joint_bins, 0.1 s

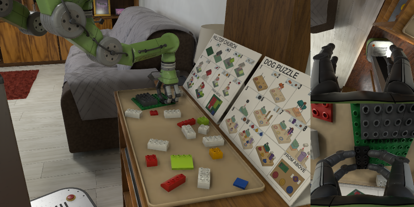R joints -8 13 24 54 144 112 71, 553 -129 16, 0 0 -100, 16 99 0, 25, tips 19 -21 131, 18 20 131, -18 20 131, -18 -21 131. L joints 22 -38 83 69 65 -153 133, 392 321 190, 0 0 -100, 0 -100 0, 126, tips 18 74 147, 18 -74 147, -18 -74 147, -18 74 147. Torso joints 744. Base. Camera -147 -1058 523, 52 75 -41, 83 -56 0

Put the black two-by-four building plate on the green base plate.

128 128 128 128 128 128 128 22 128 128 128 128 128 128 128 128 128 128 128 128 128 128 128 128 128 128 128 255 128 128 128 128 128 128 128 128 128 128 128 128 128 128 128 128
